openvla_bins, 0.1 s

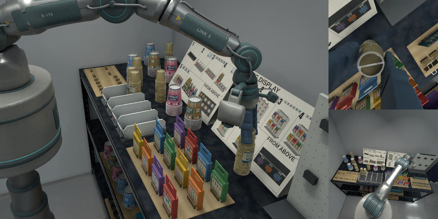R 250 89 932, 11 94 32, -49 33 -81, 42. Base. Camera 746, 2 -86 -51

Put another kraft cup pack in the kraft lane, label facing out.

120 109 129 126 136 134 112 128 128 128
